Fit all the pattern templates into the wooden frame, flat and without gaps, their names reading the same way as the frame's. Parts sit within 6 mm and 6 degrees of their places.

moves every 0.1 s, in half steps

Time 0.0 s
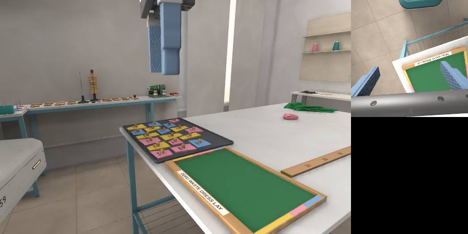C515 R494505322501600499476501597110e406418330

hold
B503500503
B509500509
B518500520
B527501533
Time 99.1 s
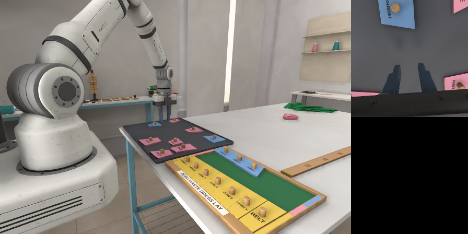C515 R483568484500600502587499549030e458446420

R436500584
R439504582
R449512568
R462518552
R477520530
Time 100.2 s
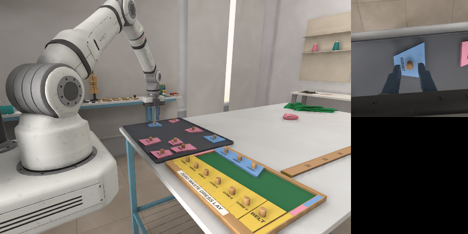C515 R469573503500600502587499549030e450456433

R500510500
R500520500
R500526500
R500522500
R499514498
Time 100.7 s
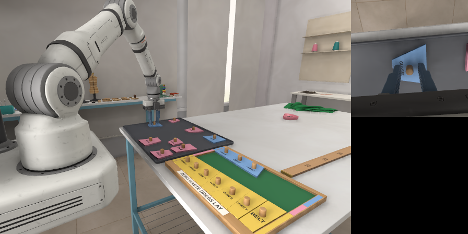C515 R469578503500600502587499549030e451459435

hold
hold
R500498500498500501470
hold
R500500500500500500500
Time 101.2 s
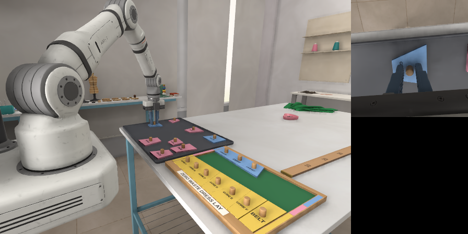C515 R469578503499600501587500549016e451459435

hold
hold
hold
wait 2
R500490500
R502478499
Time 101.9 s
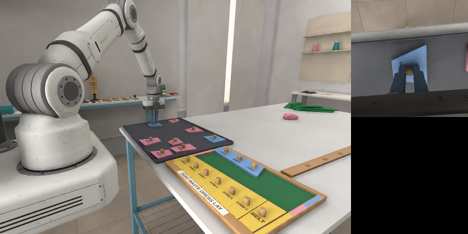C515 R469577503500600502587500549012e451459435

R509460489
R519450475
R537452451
R552466427
R562482413
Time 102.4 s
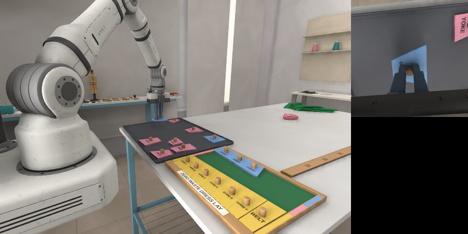C515 R478567491500600502587499549012e454449425

R564494409
R565500411
R565500411
R564498409
R564498409
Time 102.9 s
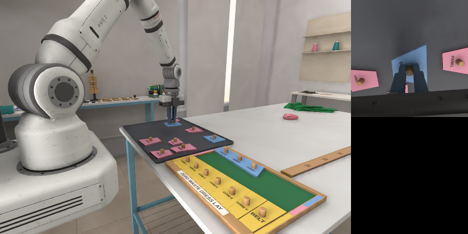C515 R496567466500600502587500549012e463441413

R565500411
R565500411
R565500411
R565498411
R564498409
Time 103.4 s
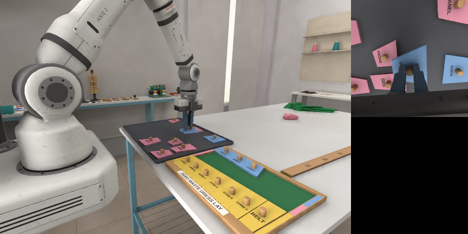C515 R513567442500600502587500549012e472437400

R564500409
R565500411
R566500412
R565500411
R564500409
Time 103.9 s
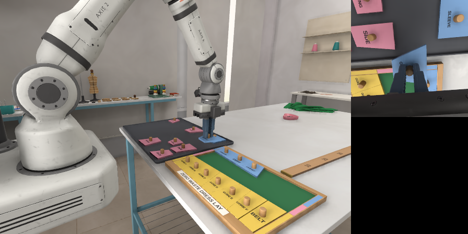C515 R529567420500600501587500549012e481436388

R567498410
R565498411
R565500411
R565502411499500498500
R565500411
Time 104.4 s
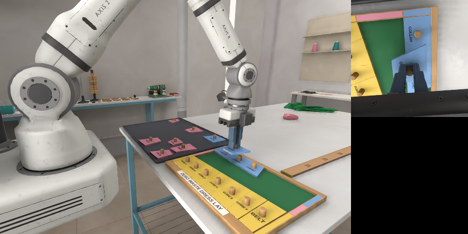C515 R547567396500600501587499549012e490439375

R565500411
R564504412
R561508416
R550520431
R534532451
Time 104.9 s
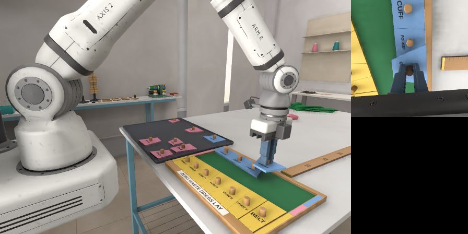C515 R564570372500600501587500549012e499444364

R518532476
R506524494
R500512500
hold
hold
hold
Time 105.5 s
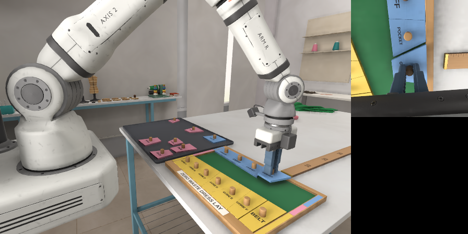C515 R566574370501600501587499549012e503448363

R499504498499500498500
R499510498
R498512501
R499510503
R501506504
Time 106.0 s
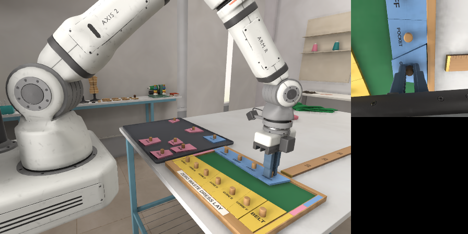C515 R566577371501600500587499549012e504449363

R502504503
R502504503
R499504503
hold
hold
R500502500500500500518
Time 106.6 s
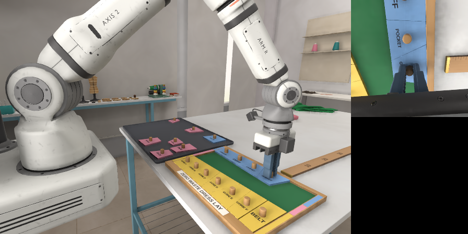C515 R566577371501600500587499549012e505450363

hold
hold
hold
hold
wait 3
R500490500
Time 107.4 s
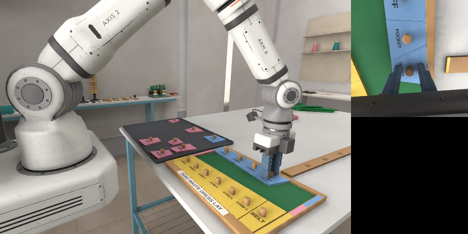C515 R566578371501600500587499549030e505450363

R499480503
R494466516
R490458536
R480466564
R472478588
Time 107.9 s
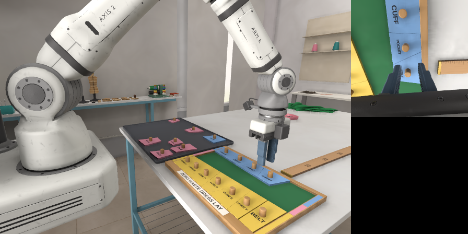C515 R564570379501600500587499549030e500445367

R470490602
R469496605
R466500604
R466500604
R466500604503500501500
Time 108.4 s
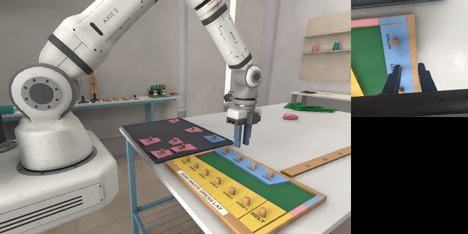C515 R555568407501600500587499549030e494444382

R469500605
R469500605
R466500604
R468500603
R470504599
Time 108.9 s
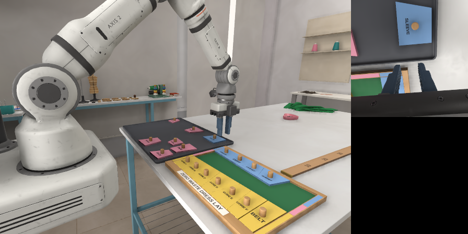C515 R546568435501600501587499549030e490447396

R475510584
R480518564
R490520538
R494520516
R499510506
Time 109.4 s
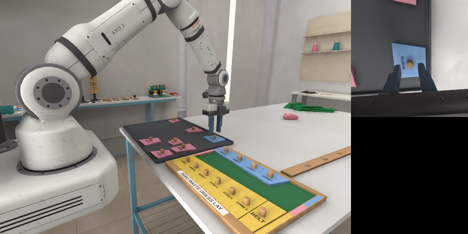C515 R542573450501600501587499549030e489452405

R498502501
hold
hold
R502510499
R501522497501500502500
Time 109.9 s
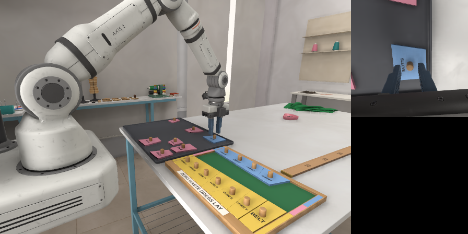C515 R542575450501600501587499549030e489453405

R499526498
R500522500
R498512501
R500504500
R500500500
R500500500500500500470
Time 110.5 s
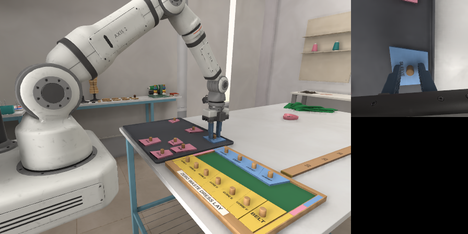C515 R542579450500600502587499549030e491456406

hold
hold
hold
hold
hold
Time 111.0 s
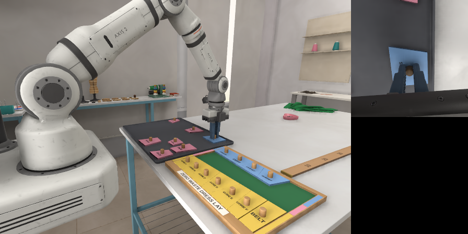C515 R542579450500600502587499549012e491456406

hold
hold
R500490500
R501478497
R504462488
R509452474
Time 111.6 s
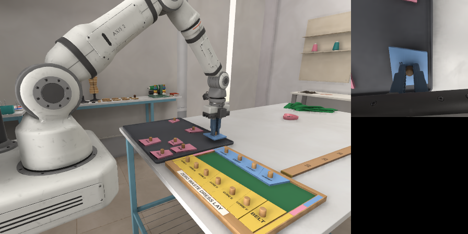C515 R542573448500600502587499549012e490453404

R518452447
R526464420
R532480404
R533494398
R533498398
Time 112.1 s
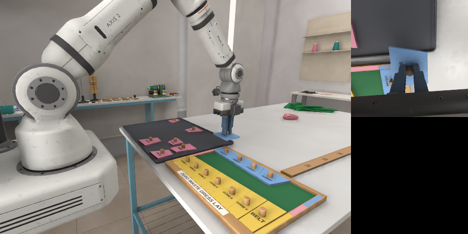C515 R550567425500600502587499549012e491446392

R533500398
R535500397
R536500399
R535500397
R533500398
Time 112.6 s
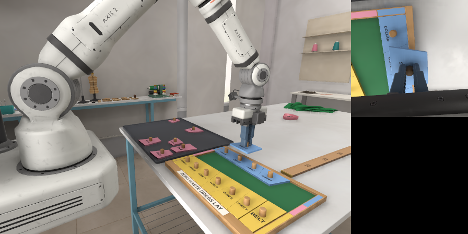C515 R559567398500600502587499549012e496444378

R533500398
R533500398
R535500397
R535500397
R534502400
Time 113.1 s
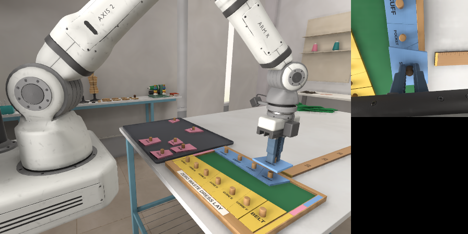C515 R568567373500600502587499549012e501446363

R532508407
R525522426
R516532448
R507532474
R503522491
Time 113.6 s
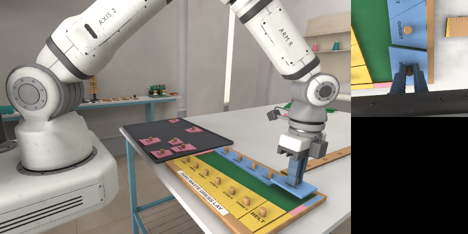C515 R574573355500600501587499549012e506451354

R500512500
hold
hold
hold
R500504500
R498508501
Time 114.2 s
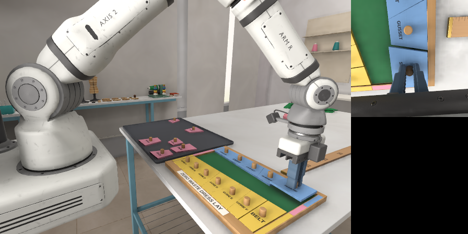C515 R574575356500600501587499549012e507452355

R498510501501500497500
R501510502
R503508501500500500500
R504506502
R504504502
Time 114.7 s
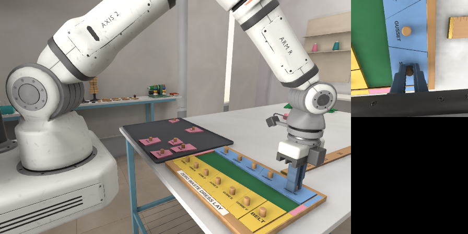C515 R574577356501600501587499549012e508453355

R501502502
hold
hold
R500502500500500500518
hold
hold
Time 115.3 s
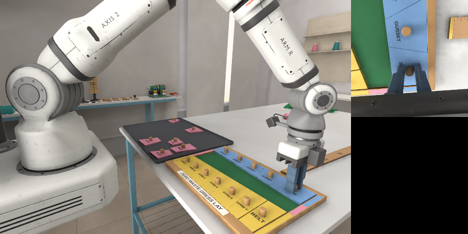C515 R574578356500600501587499549023e508454355

hold
R500498500
hold
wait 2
R500490500
R498480501
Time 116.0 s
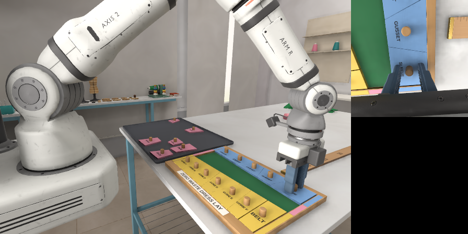C515 R574577356501600501587499549030e508454355

R491468511
R478460524
R459464547
R441476563
R433490576
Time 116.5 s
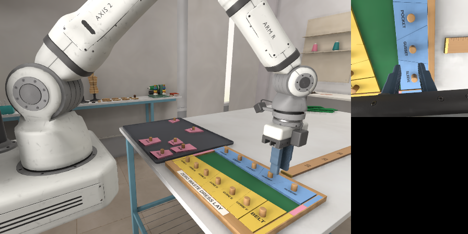C515 R566569365501600501587499549030e500445360

R428496579
R428498579
R428498579
R428500579
R428500579
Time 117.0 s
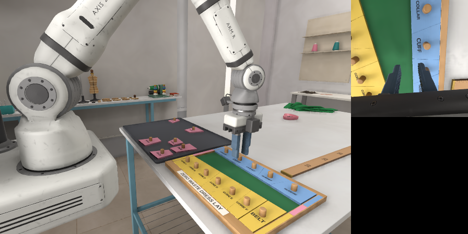C515 R547568387501600501587499549030e490438371

R430498578
R430498578
R428500579
R428500579
R430498578
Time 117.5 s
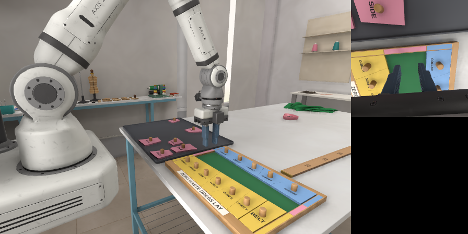C515 R527568408501600501587499549030e480434382

R428500579
R428500579
R430500578
R431500577
R435504575
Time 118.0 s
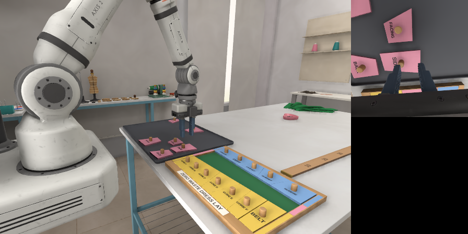C515 R508568429501600501587499549030e470433393

R446512563
R457520548
R475522527
R489520512
hold
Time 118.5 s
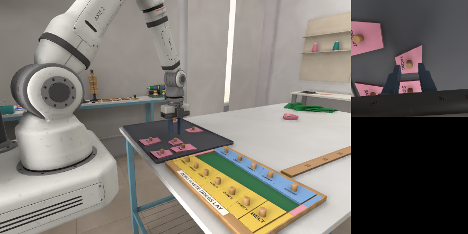C515 R498573440501600502587499549030e468436402

R500504500
R502500499498500501500
hold
R500500500500500500500
hold
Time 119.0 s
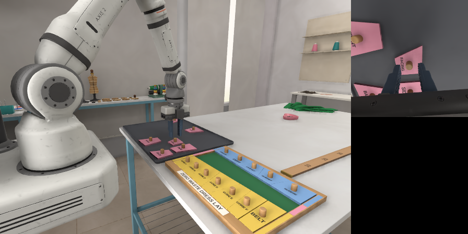C515 R498574441500600501587499549030e468436402

hold
R500510500
R499520498
R500524500
R500522500
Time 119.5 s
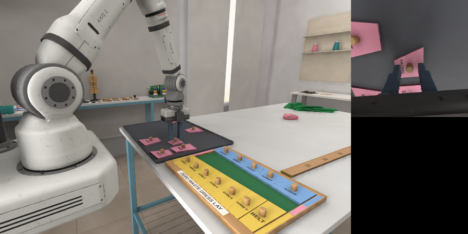C515 R498576440500600501587499549030e470438404

R500514500
hold
hold
R500500500500500500470
hold
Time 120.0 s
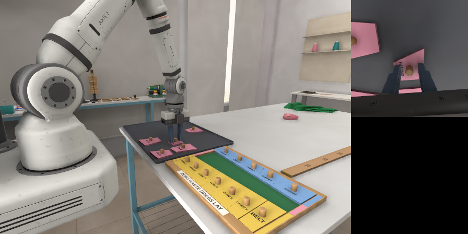C515 R498579441500600501587499549028e470439405

hold
hold
hold
hold
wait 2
R500490500
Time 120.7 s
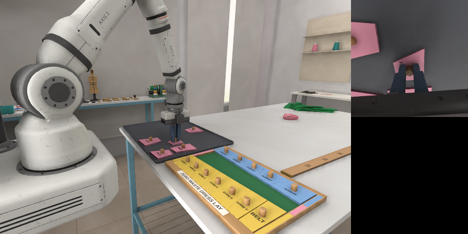C515 R498579441500600501587499549012e470439405

R501478497
R505460489
R514450478
R531452453
R549464429
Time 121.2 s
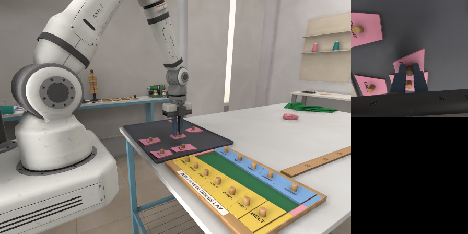C515 R502569435500600501587499549012e468433397

R559480415
R561494411
R560500410
R560500410
R560500410
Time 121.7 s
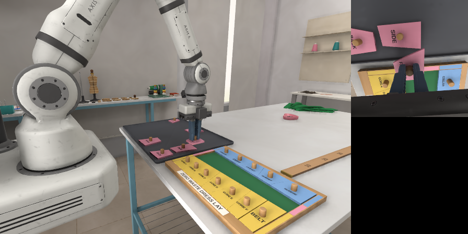C515 R518567412500600501587499549012e475431383

R561500408
R563500410
R563500410
R560500410
R560500410
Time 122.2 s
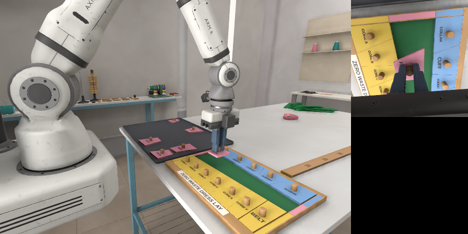C515 R534567387500600501587499549012e483433371

R560500410
R563502410
R563502410
R561500411
R558504411
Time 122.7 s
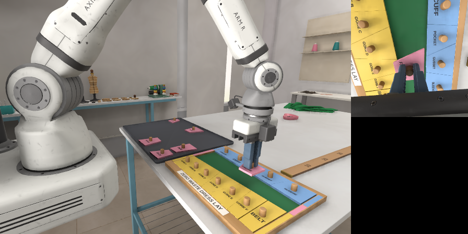C515 R551567363500600501587499549012e492437358

R556510415
R545522434
R530532456
R516532477
R504524492
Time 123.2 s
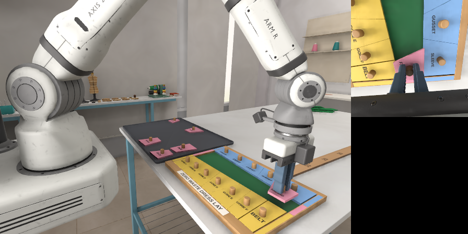C515 R561573347500600501587500549012e500445350

R500512500
hold
hold
hold
R500504500
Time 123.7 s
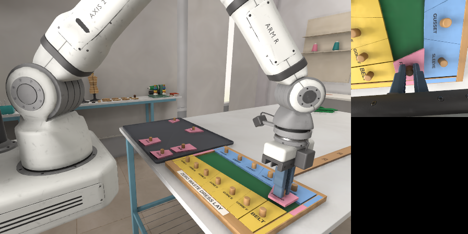C515 R561575347500600500587499549012e501446350

R500510500
R500512500
R500510500
R503506493
R507504488
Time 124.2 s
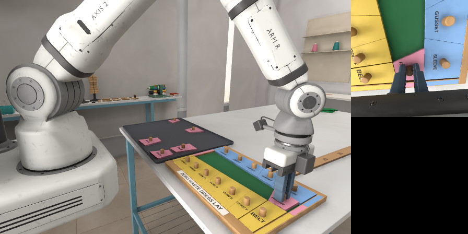C515 R562577346500600500587499549012e503447350

R505504489
R502504496
hold
hold
R500502500500500500518
hold
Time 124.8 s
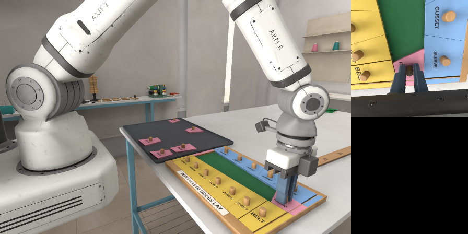C515 R562578345500600500587499549013e503448349

hold
hold
hold
hold
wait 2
R500490500
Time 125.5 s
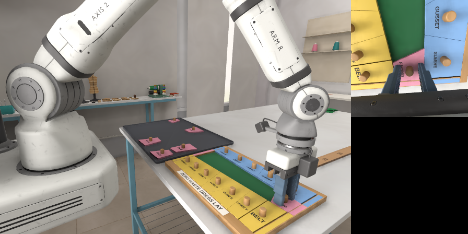C515 R562578345500600500587500549030e503448349

R499478503
R493464514
R488458532
R476466562
R468478586
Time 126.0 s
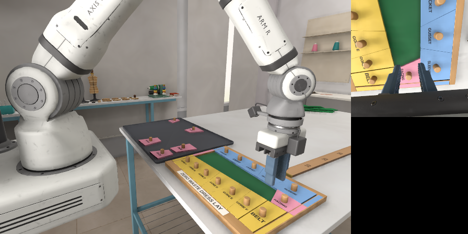C515 R559569355500600500587499549030e498442353

R464490601
R462496602
R462498602
R461500603
R461500603
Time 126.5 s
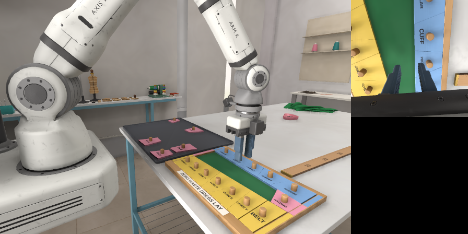C515 R548569383500600500587500549030e492438368

R464498604
R464498604
R462500602
R462500602
R462500602
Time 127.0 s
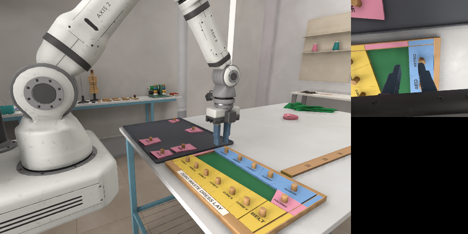C515 R538568411501600500587499549030e487438382

R461500603
R461500603
R462500602
R462500602
R464500604
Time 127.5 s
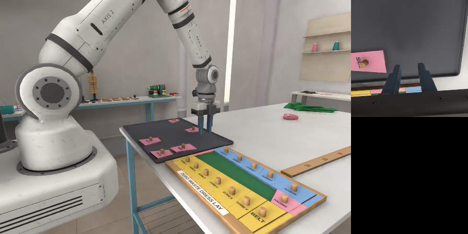C515 R528568439501600501587499549030e481441397

R464500604
R462500602
R462500602
R461500603
R461500603
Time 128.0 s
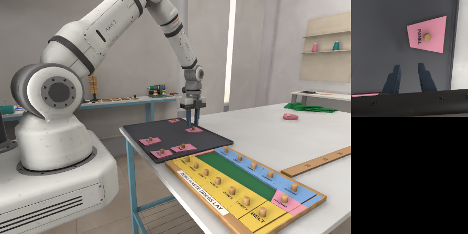C515 R518568464500600501587499549030e476447411

R462500602
R464500604
R464500604
R462500602
R462500602
